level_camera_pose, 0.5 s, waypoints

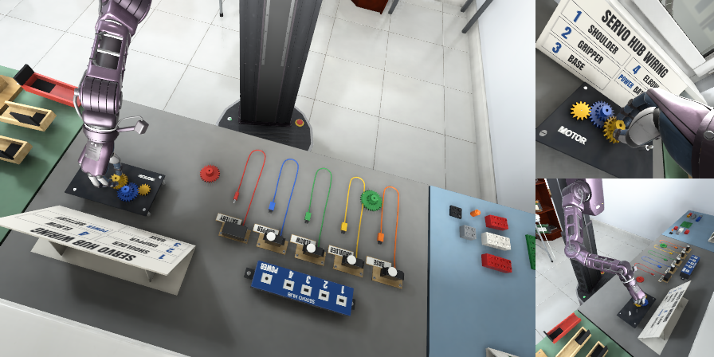R -312 628 280, 0 100 0, -37 0 -93, 12, tips 13 26 104, 20 51 106, 5 51 105, -8 35 51, -18 34 46. Base. Camera 705, 8 90 42, 100 -9 0
R422657320500600500463500407012t500500500i500500500m500500500r500500500l500500500 B500500500

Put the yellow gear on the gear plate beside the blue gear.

R422658320500600500463500407000t502502500i500498500m500498499l501499501
